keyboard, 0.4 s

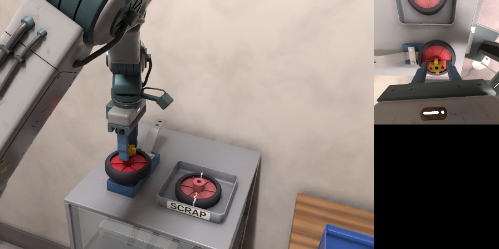R -104 491 703, 0 100 0, -23 0 -97, 46. Camera 1475, 3 51 86, 100 -7 0

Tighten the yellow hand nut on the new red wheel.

> w1 q46
